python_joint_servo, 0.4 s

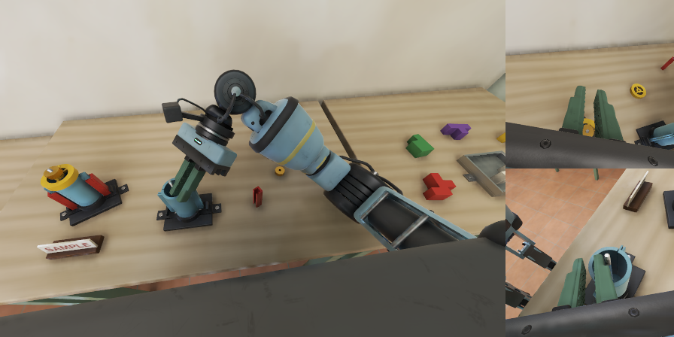R joints 80 3 -47 93 -85 96 -50, 382 100 123, -52 59 -61, 76 65 -2, 12. L joints 114 95 -70 128 -88 49 11, 477 369 257, 75 -36 -55, -43 -90 0, 13. Torso joints 409. Base. Head -8 54. Camera 185 -11 446, 58 -9 -81, -15 -99 0
right.servo_j([1.395, 0.055, -0.825, 1.615, -1.479, 1.679, -0.880])
right.gripper.move(0.012)
left.servo_j([1.995, 1.665, -1.216, 2.238, -1.537, 0.848, 0.200])
left.gripper.move(0.013)
torso.move(0.409)
base.move(0.000, 0.000, 0.000)
head.move(-0.147, 0.939)

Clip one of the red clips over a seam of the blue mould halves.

right.servo_j([1.415, 0.053, -0.815, 1.616, -1.463, 1.688, -0.862])
head.move(-0.145, 0.938)
